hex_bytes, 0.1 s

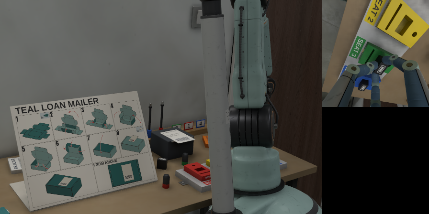R 327 636 1552, -6 99 12, -56 -13 82, 18, tips 0 -2 144, 22 12 146, -21 12 145. Base. Camera 702, 2 30 95, 100 -5 0

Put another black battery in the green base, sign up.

8007FB81A800800800FCB8008667A67737A678D8807B378D800800800
